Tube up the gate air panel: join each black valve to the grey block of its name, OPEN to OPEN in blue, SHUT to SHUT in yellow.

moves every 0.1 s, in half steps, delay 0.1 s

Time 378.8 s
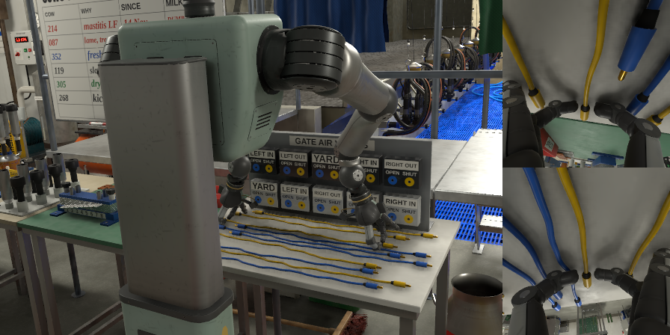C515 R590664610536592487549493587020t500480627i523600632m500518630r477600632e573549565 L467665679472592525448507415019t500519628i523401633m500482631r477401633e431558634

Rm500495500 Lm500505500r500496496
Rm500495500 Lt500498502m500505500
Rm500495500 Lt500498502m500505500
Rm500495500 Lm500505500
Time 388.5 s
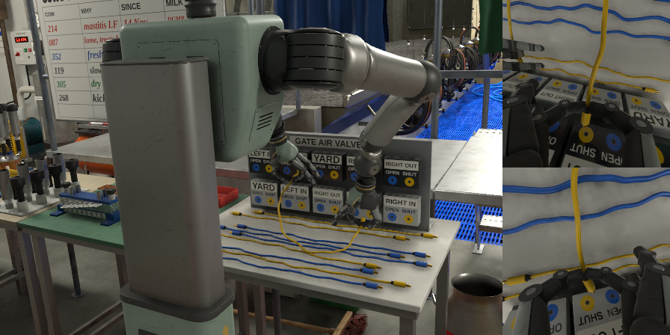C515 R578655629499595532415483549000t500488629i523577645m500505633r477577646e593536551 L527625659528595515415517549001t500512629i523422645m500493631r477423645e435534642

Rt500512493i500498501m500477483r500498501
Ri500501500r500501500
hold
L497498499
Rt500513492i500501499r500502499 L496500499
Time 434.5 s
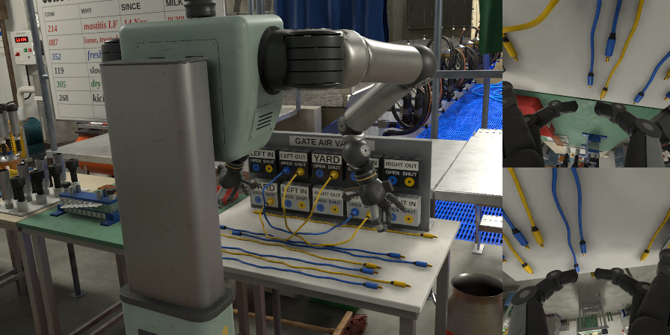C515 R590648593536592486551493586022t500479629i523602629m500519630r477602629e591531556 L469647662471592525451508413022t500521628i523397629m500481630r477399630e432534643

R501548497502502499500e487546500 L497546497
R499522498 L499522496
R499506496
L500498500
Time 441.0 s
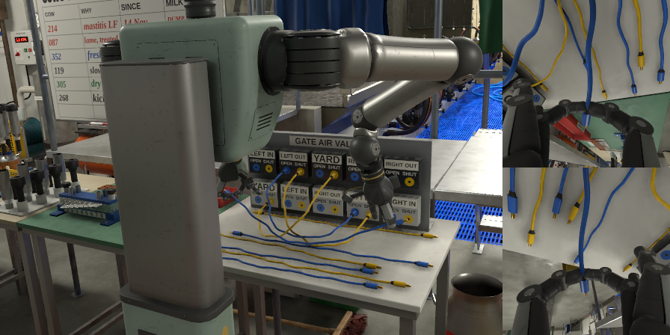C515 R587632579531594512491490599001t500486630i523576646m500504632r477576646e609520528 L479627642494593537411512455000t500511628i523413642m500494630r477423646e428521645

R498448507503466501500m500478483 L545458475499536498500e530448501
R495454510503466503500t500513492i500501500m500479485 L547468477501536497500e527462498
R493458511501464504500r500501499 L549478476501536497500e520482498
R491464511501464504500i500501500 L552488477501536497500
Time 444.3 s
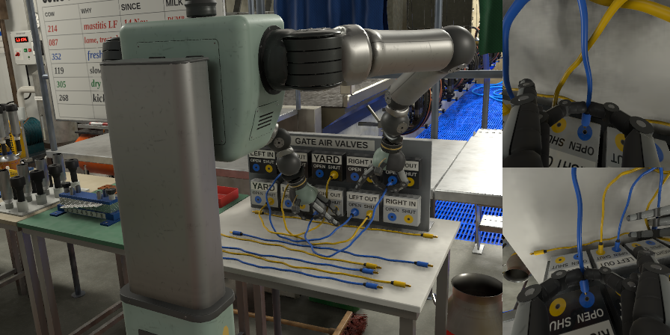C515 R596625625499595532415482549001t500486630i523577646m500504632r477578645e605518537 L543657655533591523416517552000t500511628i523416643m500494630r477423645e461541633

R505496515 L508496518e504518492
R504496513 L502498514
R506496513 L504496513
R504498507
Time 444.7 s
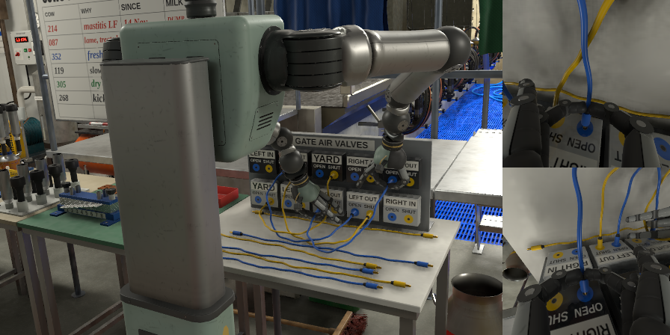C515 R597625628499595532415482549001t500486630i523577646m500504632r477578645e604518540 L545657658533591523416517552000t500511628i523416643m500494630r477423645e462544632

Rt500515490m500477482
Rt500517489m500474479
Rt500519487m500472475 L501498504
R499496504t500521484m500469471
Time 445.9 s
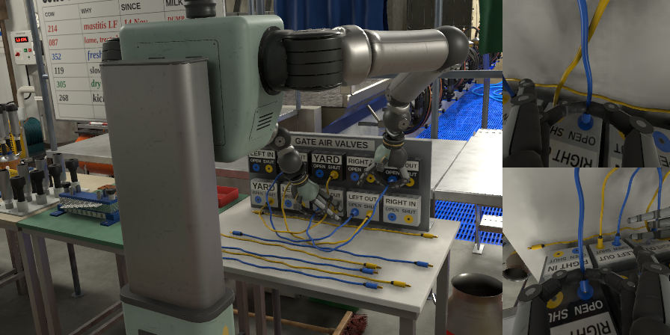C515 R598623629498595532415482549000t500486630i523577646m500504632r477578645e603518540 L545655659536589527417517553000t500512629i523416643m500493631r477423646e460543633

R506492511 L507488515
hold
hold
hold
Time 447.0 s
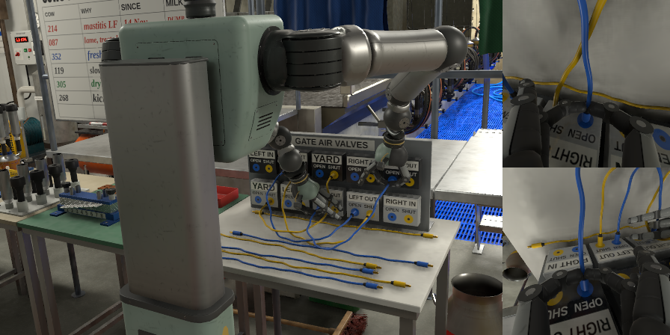C515 R598623629498595531415482549000t500486630i523577646m500504632r477578645e602518542 L545655660535590526417517553000t500512629i523416643m500493631r477423646e461543633

R516486531503500497500 L517482532
R517486532 L516486531
R515488529 L517486532
L515484533
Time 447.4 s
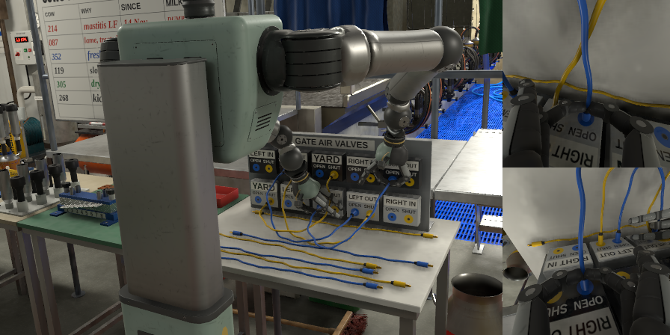C515 R599623630498595530414483549000t500486630i523577646m500504632r477578645e601519544 L546654661535590526417517553001t500512629i523416643m500493631r477423646e462543632

hold
R513486527
hold
R512486525 L514486531
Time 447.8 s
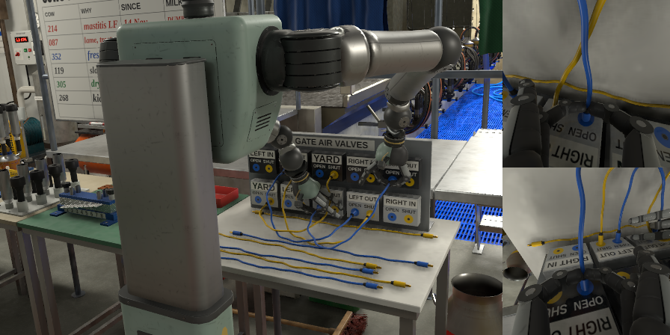C515 R599623630498595530414483549000t500486630i523577646m500504632r477578645e601519544 L546654661535590526417517553001t500512629i523416643m500493631r477423646e462543632

R507488517 L509488520
R502492506e506490492 L502492508
R495494497e508490491 L499494498
R491496492 L495496491
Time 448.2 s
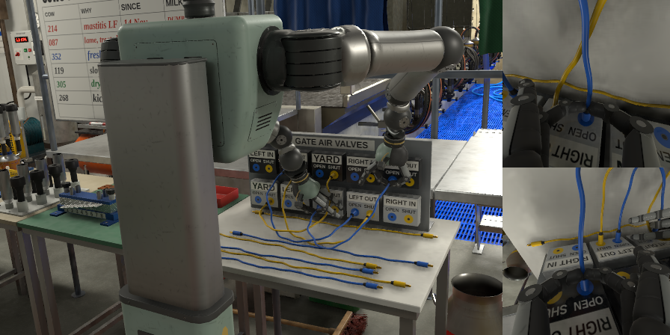C515 R599623630499595531414483549000t500486630i523577646m500504632r477578645e602518542 L546654661536589527417517553001t500512629i523416643m500493631r477423646e460543633

R491496492 L495496491
L495496491
Rt500523482m500466466
Rt500525479m500464462
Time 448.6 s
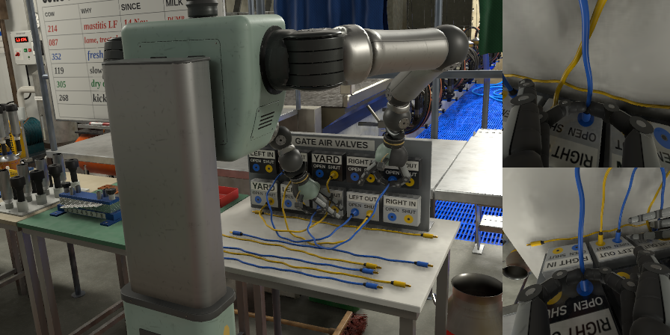C515 R599623630499595532414483549000t500486630i523577646m500504632r477578645e603517541 L546655661536589528417517553001t500512629i523416643m500493631r477423646e459543634

Rt500525480m500465462 Lr500499499
R493494492t500519486i500507496m500473474r500506497 L493494490t500483487m500526476r500493496
R493494490t500505496i500517490m500495491r500514492 Lt500497496i500489493m500507492r500486492
Rt500494500i500517490m500512498r500522486 L492494488t500507501i500483487m500490499r500478486
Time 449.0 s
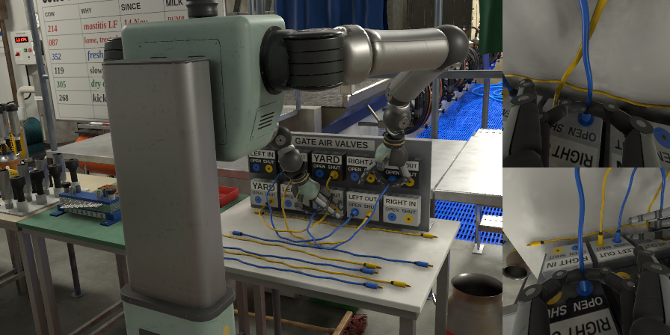C515 R599623630499595532414483549000t500486630i523580644m500504633r477580644e603517540 L546654661536589527417517553001t500512629i523416643m500493631r477420644e459542634

R492492488t500493499i500513491m500515498 L492492488t500509501m500487499r500481488
R492490488t500492499i500512491m500516499r500512491 L491492486t500510501i500489491m500486500r500483487
R495488491t500495500i500509493m500509501r500506495 L493488492t500506500m500492501r500488490
R494488489t500498500m500502501 L491486490t500502499i500494495m500498500r500492492
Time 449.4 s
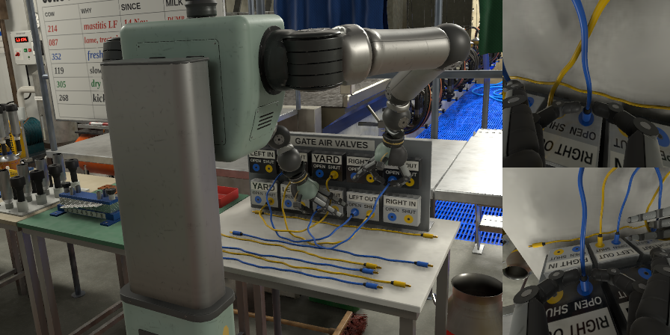C515 R598622628499595532414483549021t500480629i523598633m500518630r477600631e604516539 L544653658536589528417517553021t500520629i523403634m500482630r477397629e458542634

R493480483 L486478483i500494495
R486468471498504501500t500501500 L478454471498496501500t500499500i500496496m500501500r500497497e480466517
R478456459498508501500m500499500 L473428460496492501500i500497497r500499499e478450522
R474452452496510501500 L471412457496488501500r500501501
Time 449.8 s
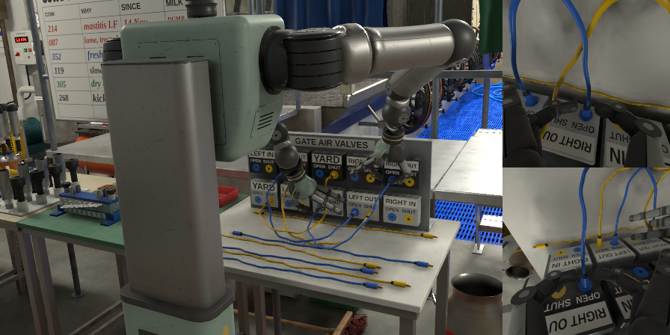C515 R596617624500595532415483550022t500479629i523602629m500519631r477602629e607512533 L541647654535590527416517551022t500521628i523399630m500481630r477393625e453535638

R473452450496512501500 L473404454494486502500r500501501
R475452454496514501500e506474479 L473402456495486504500r500502502
R475456454494514500500e503472484 L470410457495486506500r500503503
R475458455494514500500e503474482 L472412459493486504500r500503503
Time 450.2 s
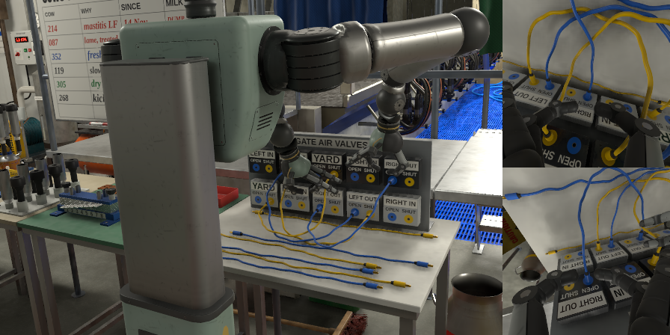C515 R591607613502596529421484559021t500480629i523602629m500519631r477603629e609507526 L535627645531591528411517542021t500520629i523397629m500481630r477394626e448523641

R473458456494514502500 L472410459493486504500e497446505
R473456456494514502500 L470408459493486504500e501444502
R473454456494514502500 L472408459495486504500e497446499
R476460457494512502500 L473416460495486504500e503448495
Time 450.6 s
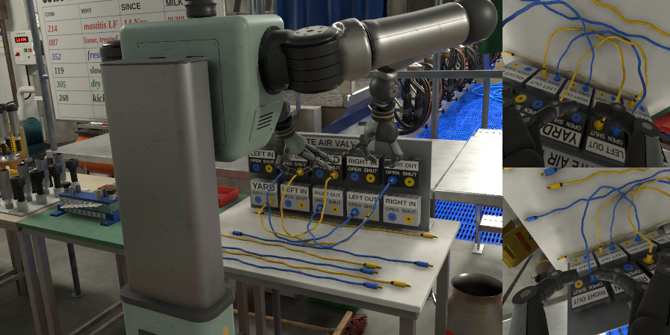C515 R585598604504597525428485568021t500480629i523602629m500519631r477603629e610501521 L529607636526593527407517532021t500520629i523397629m500481630r477397629e447512642

R477464461494510500500 L476422464495488504500e506438492
R482472470496510499500 L480440471495492504500e507438489
R488478481498508501500 L485456480497494503500e508440487
R492490488 L490480488499496503500e508468491
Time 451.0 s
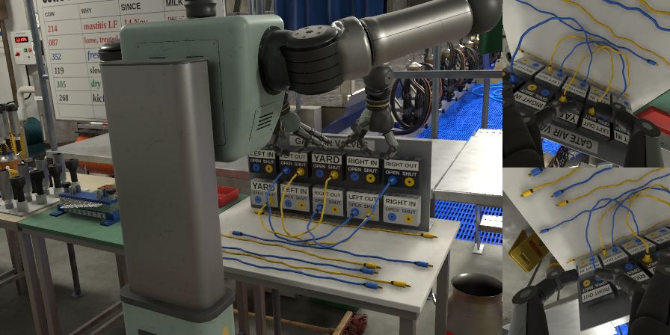C515 R581591596505597522434487574021t500480629i523602629m500519631r477603629e610498518 L525593629522594527404516524021t500520629i523397629m500481630r477397629e447498640

hold
hold
hold
hold
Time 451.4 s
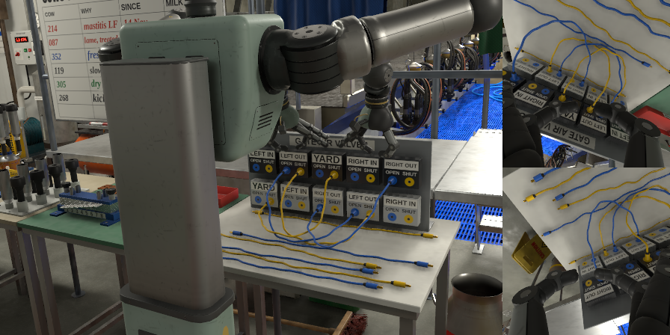C515 R581590596505597522434487574021t500480629i523602629m500519631r477603629e610498518 L524591629521594527404515522021t500520629i523397629m500481630r477397629e448497639

hold
hold
R496496499 L496498499
R496496499
hold
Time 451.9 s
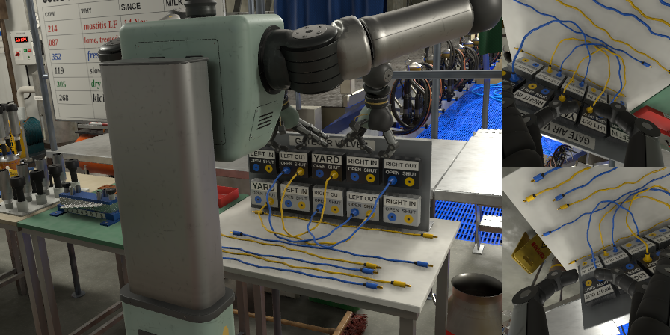C515 R581590596505597522434487574021t500480629i523602629m500519631r477603629e610498518 L524591629521594527404515522021t500520629i523397629m500481630r477397629e448497639

hold
R497502499 L497502499
R497514499e499518504 L497514497e500516500
R497530499e499534504 L497530497e500532500
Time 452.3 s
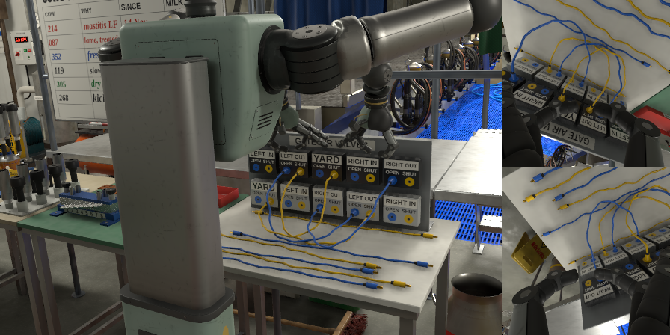C515 R580591596505597522434487574021t500480629i523602629m500519631r477603629e610499518 L524592628521594527404515522021t500520629i523397629m500481630r477397629e448498640

R497542499e499544504 L497542499e500544500
R497550499e500550506 L498550501e503552501
R497546499e500546506 L498546501e501548502
R497538499e499538504 L497538499e500540500
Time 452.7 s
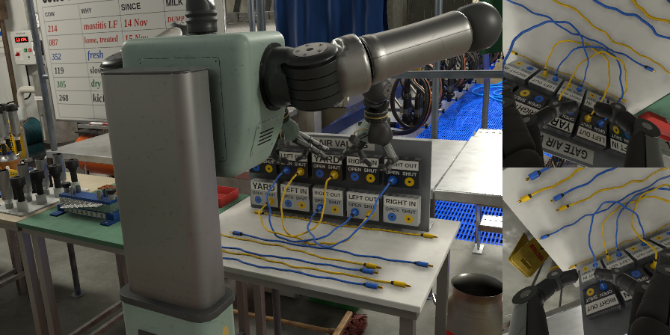C515 R581602596505597522434487574021t500480629i523602629m500519631r477603629e610509519 L524603629521594527404515522021t500520629i523397629m500481630r477397629e448508640

R497532499e499536504 L497532499e500538500
R497530497e499536504 L495532497e500538500
R497530499e499536504 L496532499e500536500
R497530499e497534505 L498530501e500534500
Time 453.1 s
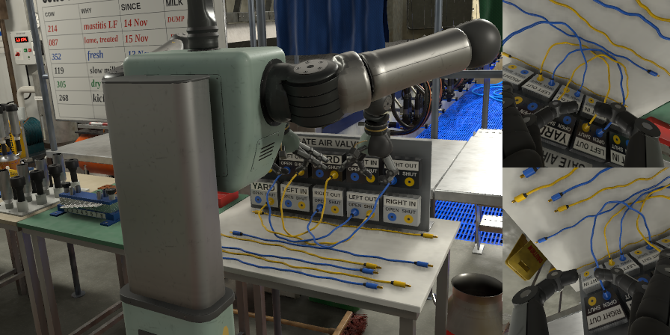C515 R580609595505597522434487574021t500480629i523602629m500519631r477603629e610517518 L524610628521594527404515522021t500520629i523397629m500481630r477397629e448516640

R497530499e497534505 L498530501e500534500
R497522499e499530503 L497522499e499530498
Re498518501
hold
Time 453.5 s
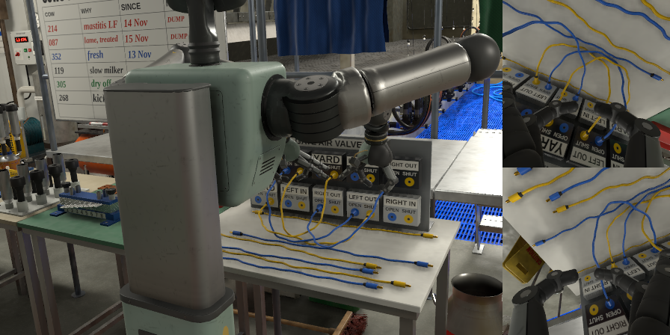C515 R581614595505597522434487574021t500480629i523602629m500519631r477603629e610523518 L524615629521594527404515522021t500520629i523397629m500481630r477397629e447521640

hold
hold
hold
R504500499498506501500 L487502498496494501500
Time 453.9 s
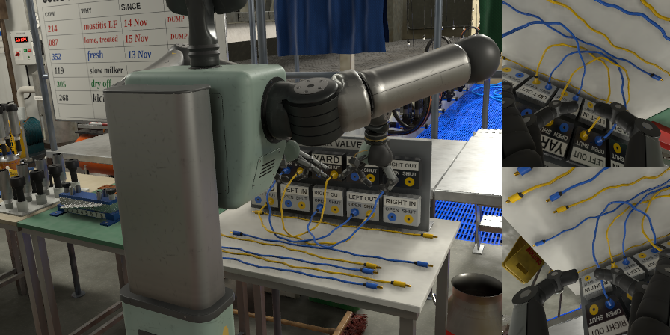C515 R580614595505597522434487574021t500480629i523602629m500519631r477603629e610522518 L524615629521594527404515522021t500520629i523397629m500481630r477397629e447521639

R510500497494514500500 L474506498495486504500
R515498495492522501500 L461508498493478504500e494492500
R521498493492526501500 L453510496492472507500e493480498
R525500492490530503500 L448512496490470507500e487486500
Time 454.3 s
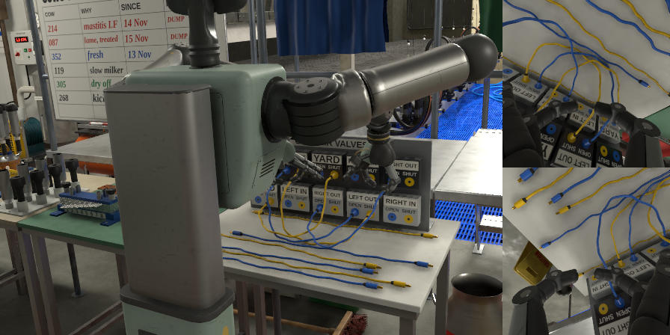C515 R584614595507598516446490583021t500480629i523602629m500519631r477603629e609522520 L517617628514596525401513507021t500520629i523397629m500481630r477397629e446519639

R527502493489532504500 L444514495488468508500e482498504
R527500493488532502500e490488522 L442512495488466508500e480490502
R527500493488534502500e488480523 L442512497488466508500e479486500
R527500493488534502500e490486522 L444512497488468508500e477500505
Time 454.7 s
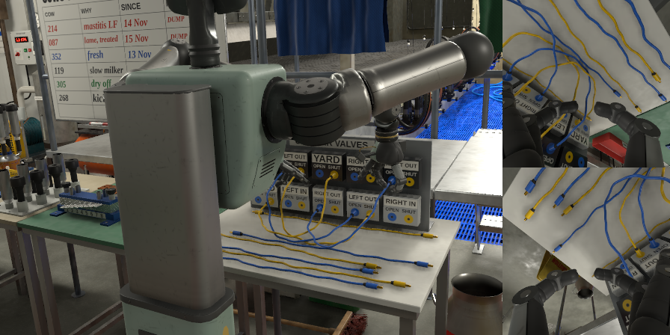C515 R591615593507600506469497595021t500480629i523602629m500519631r477603629e608520523 L504620627503598519402507481021t500520629i523397629m500481630r477397629e441517640

R527500493488532502500e488488523 L444514497488468508500e470512512
R526502496490532501500e487484525 L444516497488468508500e470516510
R528504497490532501500e489492525 L444516497488466508500e467516508
R528508497488532502500 L446518496488466508500
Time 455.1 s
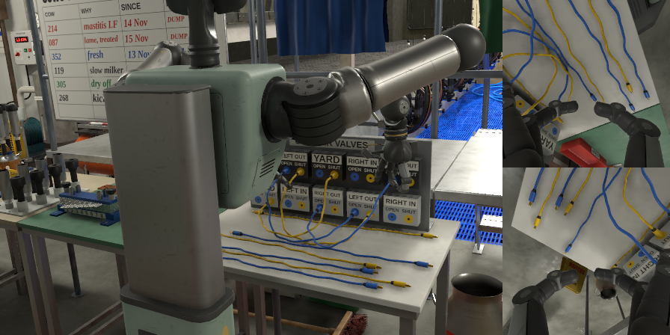C515 R597615592506600496493504600021t500480629i523602629m500519631r477603629e605517527 L492623627494599509410499457021t500520629i523397629m500481630r477397629e434520642

R531512499488532502500 L446522496488468508500
R532516502490532501500 L449524499490468507500
R533522506490532503500 L449528499490466507500
R535532512489532504500 L451534499488466508500
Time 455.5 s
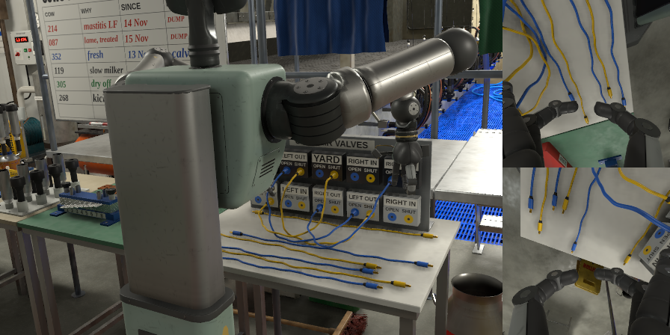C515 R605619592501599487517513598021t500480629i523602629m500519631r477603629e604521533 L481629626488599499424490436021t500520629i523397629m500481630r477397629e426525643

R538540519488532502500 L454542500487466506500
R537556530490532501500 L465552509489468506500
R539572536490530501500 L477560520490470507500e497536505
R534572533492524501500 L503554547492476507500e520534504
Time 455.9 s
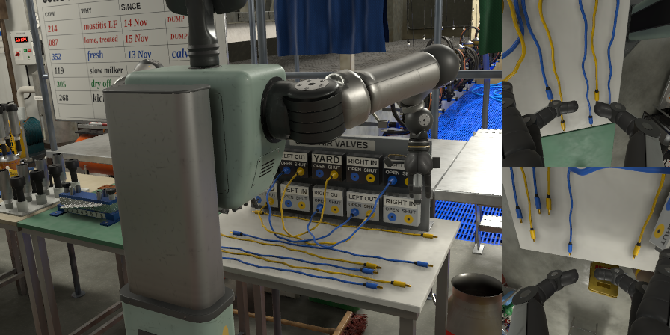C515 R613632598495597478540522589021t500480629i523602629m500519631r477603629e597532549 L473640628484598486443480421021t500520629i523397629m500481630r477397629e421533644

R527566525496518499500 L525546572495482504500e533536504
R518552515499512498500 L537532583496490501500
R509538510500506500500i500503497 L544520587498494501500
R504530501i500502499 L547512588
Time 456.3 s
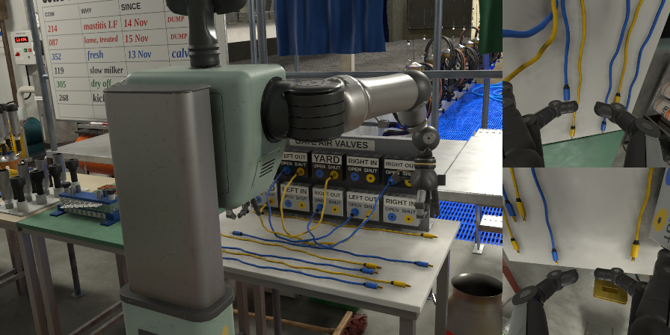C515 R617644603492597476548525584021t500480629i523602630m500519631r477603629e589545560 L481648645484597481451475416021t500520629i523397629m500481630r477397629e431539645

R501524497 L547510588
R499520496 L545506582503500501500
R497518497500502500500 L540504573
R498514494 L531504557
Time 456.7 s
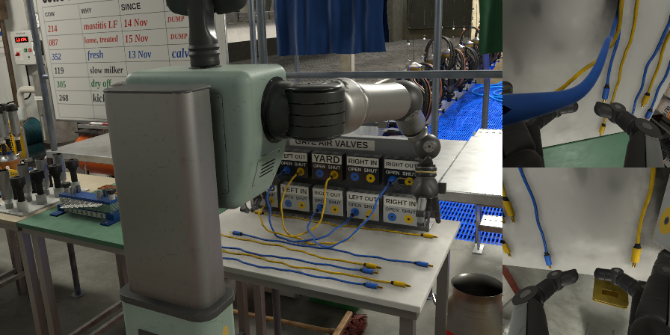C515 R618649603492597476549525584021t500480629i523602630m500519631r477603629e586550562 L491650663483597480452475416021t500520629i523397629m500481630r477397629e448544642

R496508495 L522502541
R496502495 L511500522
Lr500499499
Lr500498498
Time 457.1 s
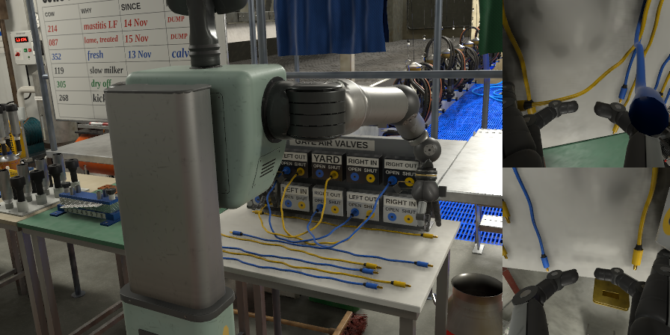C515 R618651603492597476549525584021t500480629i523602630m500519631r477603629e585551563 L495650669484597481452475416021t500520629i523399631m500481630r477399631e456546639

Lr500498498
Lr500497497
hold
Li500496497r500496496
R498498492
Li500495496r500496497
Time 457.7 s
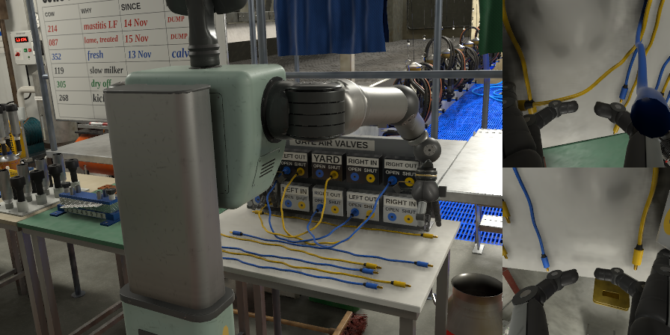C515 R618651603492597476549525584021t500480629i523602630m500519631r477603629e585551563 L495650669484597481452475416021t500520629i523400631m500481630r477400631e456546639

Lr500497498
Lr500497497
Li500497497r500495495
L497486499i500494494r500495495e503486497
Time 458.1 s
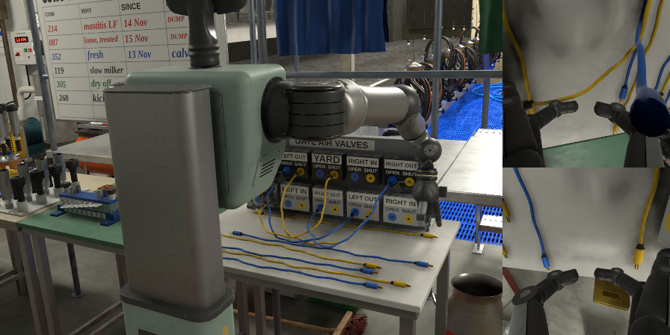C515 R618651603492597476549525584021t500480629i523602630m500519631r477603629e585551562 L495650669484597481452475416021t500520629i523400631m500481630r477400631e456546639

L494466495r500492492
R496498495 L479456500502502499500i500493493r500491492
R496500493 L452460515502504499500r500492492
R496504493 L441488525500506500500r500494494
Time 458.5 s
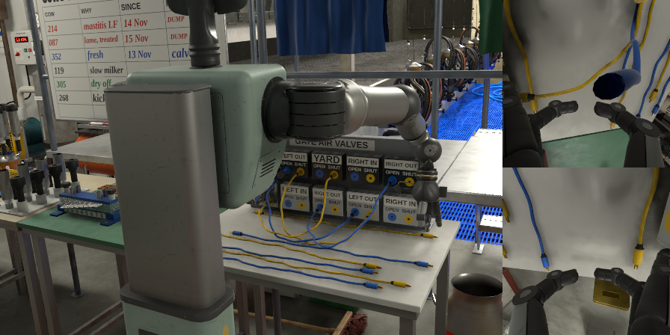C515 R618651603492597476549525584021t500480629i523602630m500519631r477603629e585551562 L492644669483597482451476416021t500520629i523397629m500481630r477397629e450539641

R496508493 L447526525500506500500i500499499r500497496
R496514493500498500500 L467552521r500498498
R498520492e492512502 L487560512i500501500r500498498
R497526490e492516502 L499556504r500498498
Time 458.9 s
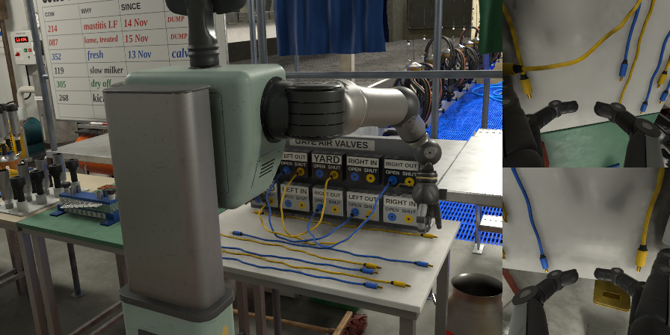C515 R618654602492597476548525584021t500480629i523602630m500519631r477603629e585553562 L483651675483597482448475418021t500520629i523397629m500481630r477397628e449546641

R494532487e494522500 L501544502i500499499
R483528474e517510482 L493530483i500498499
R473512454i500499501 L477516455i500498498r500499499
R462502441i500498502r500501499 L467502435i500499499r500502502
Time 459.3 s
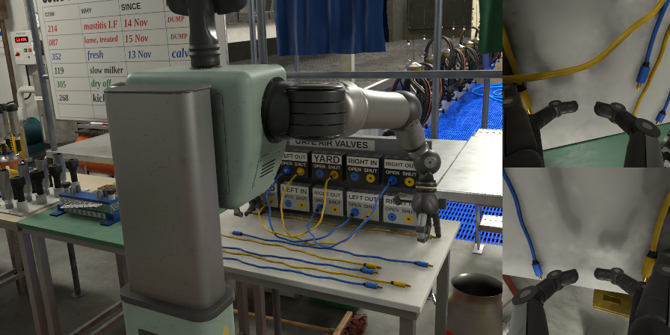C515 R617660599492597477548524584021t500480629i523605627m500519631r477603629e591552556 L483659674483597482448476418021t500520629i523395627m500481630r477395626e446549642

R458500436r500501499 L464496427i500503503e437486512
R459498437498500501500i500498502 L465496429498500501500i500505504r500502503e446488509
R462498439r500499501 L468498433i500505504e454492506
R464498440i500497502 L469498434i500505504e454496502
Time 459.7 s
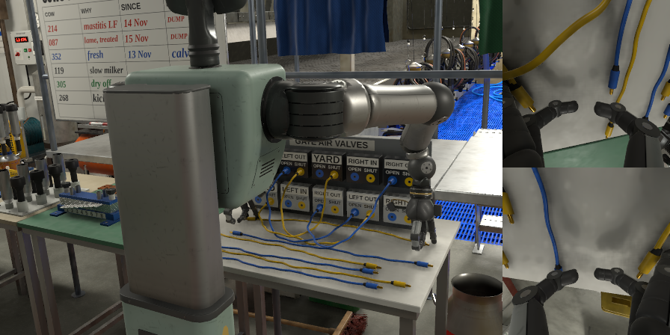C515 R608660586493597477548524584021t500480629i523605627m500519631r477604628e603548541 L475660659483597483448476418021t500520629i523395627m500481630r477397628e431546644

R465498442 L466498433e458494501
R467486450i500497502 L470486440i500504503
R477466467499498498500 L481466460500500500500i500504503
R494460502503498489500 L504460492509500501500i500501501
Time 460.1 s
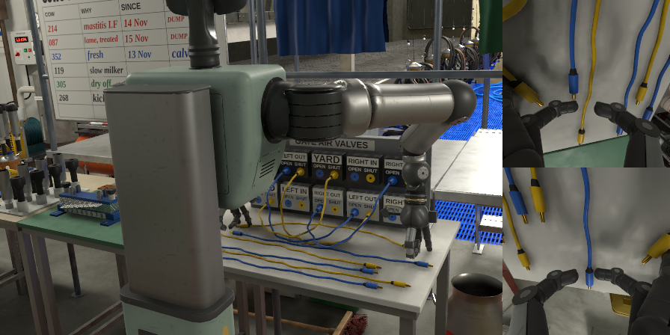C515 R602658575493597477548524584021t500480629i523602629m500519631r477603629e608545531 L469658646483597483448476418021t500520629i523399630m500481630r477397629e422543645

R507472536505498477500 L528472521523502505500i500498499
R514490558507498470500 L546490540532502509500i500497498
R516502564508498466500e470498564 L550502545535502510500
R515506560508498466500e466502563 L544506540532504509500
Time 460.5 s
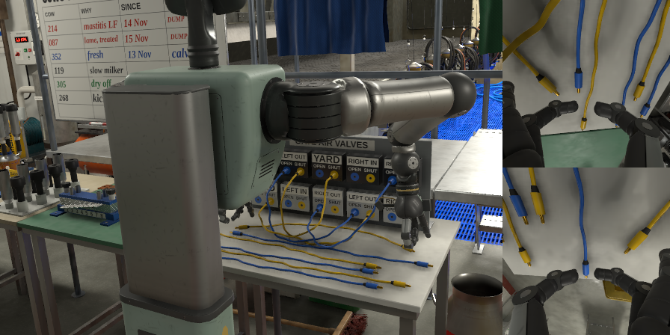C515 R604653584511598481550511586021t500480629i523602629m500519631r477603629e604542539 L475653652478598501448489415021t500520629i523398629m500481630r477397629e433541644

R513504555509498468500e466506557 L541506535532504507500
R510504543508498472500e469510548 L535504531527502506500
R507504534506498479500e473512540 L527504525522502503500i500497497
R505502523504500486500e479506528 L519502519515502501500i500493494
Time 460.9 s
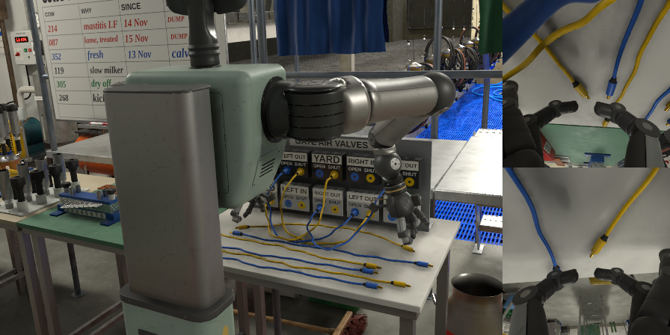C515 R607655595532594487550495587021t500480629i523602629m500519631r477603629e598544549 L484654660473594522446504416021t500520629i523405635m500481630r477397629e446542642

Li500490492
Li500486489
Li500485488
L499496504i500485487
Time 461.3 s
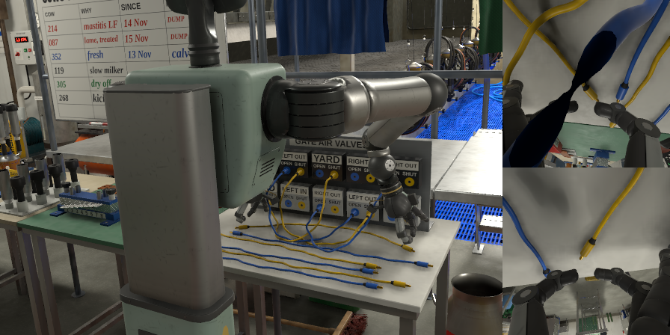C515 R608655598536592488549492587021t500480629i523602629m500519631r477603629e597544550 L485655661473593526444507417021t500520629i523404635m500481630r477397629e448542642

Li500486487
Li500487487
R501500502 Li500487487
Li500487487
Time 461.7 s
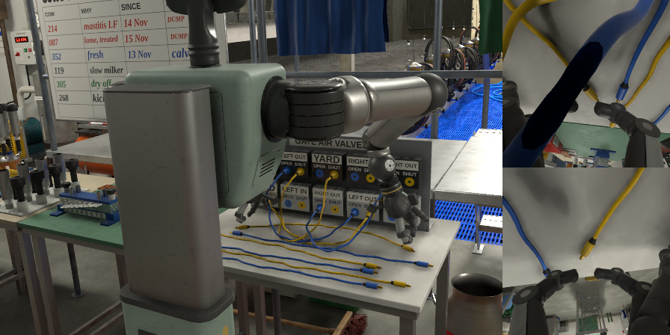C515 R608655598536592488549492587021t500480629i523602629m500519631r477603629e597544550 L485655661473593526444507418021t500520629i523400631m500481630r477397629e448542642

Li500487487
hold
Li500488487
R498498501 Li500488487
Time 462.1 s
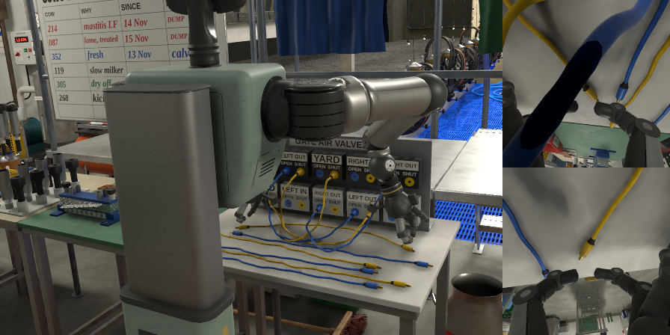C515 R608655598536592488549492587021t500480629i523602629m500519631r477603629e597544551 L485655661473593526444507418021t500520629i523398629m500481630r477397629e448542642

R497498503500506500500 L498496507502490499500i500488487
R494498506500512500500 L498496507502482499500
R491498511500520500500 L499496509499474498500
R488498516498528501500 L496496514499468498500i500490489
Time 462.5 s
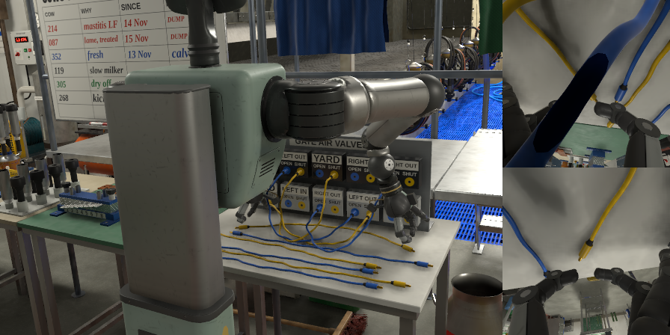C515 R607655599535593485557492582021t500480629i523602629m500519631r477603629e595545553 L486655660471593524450507413021t500520629i523395627m500481630r477397629e449543641

R485496519498532501500 L493498519502462499500i500491490
R485496519499534498500 L490502522500456500500i500493492
R485496519499532498500 L492504519496458501500i500494493
R487498519498528501500 L488500523496460501500
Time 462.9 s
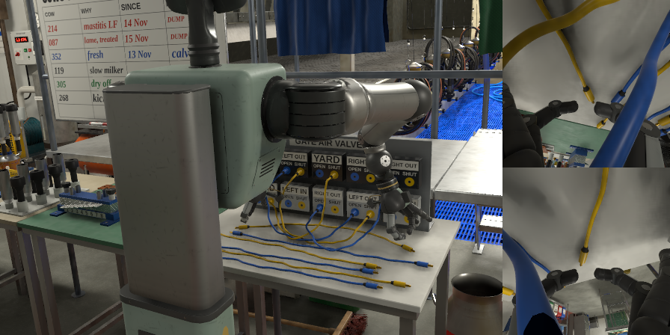C515 R605654602530593477575492566021t500480629i523602629m500519631r477603629e589549559 L487654660468593519469509405021t500520629i523395627m500481630r477397629e451546641

R490496516500522500500 L481500525497462503500i500494493
R491498511500516500500 L475502527497466503500i500493493
R492496507500510500500 L473504527497470503500i500493493
Li500493493
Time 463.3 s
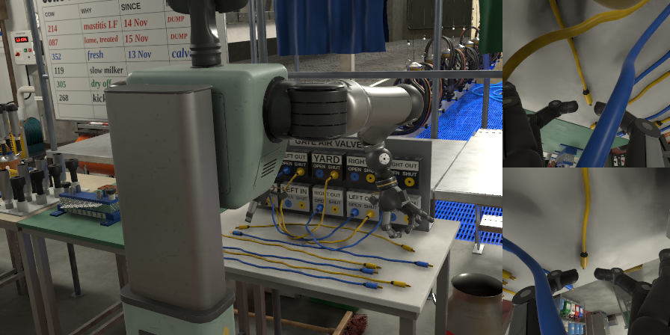C515 R604654604526593473583493556021t500480629i523602629m500519631r477603629e585551562 L489654660467593517477510403021t500520629i523398630m500481630r477397629e452546640

Li500490489
hold
R497498503
Li500493492
